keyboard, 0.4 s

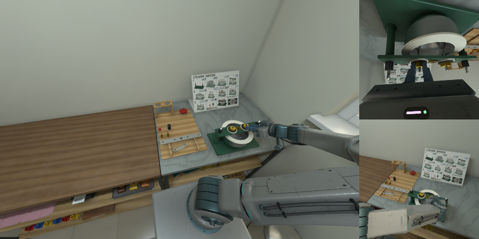R 414 540 462, -38 62 69, -88 0 -48, 17. Base. Head -14 46. Camera 696, 0 72 70, 100 0 0

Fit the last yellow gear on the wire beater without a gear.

> w1 z11
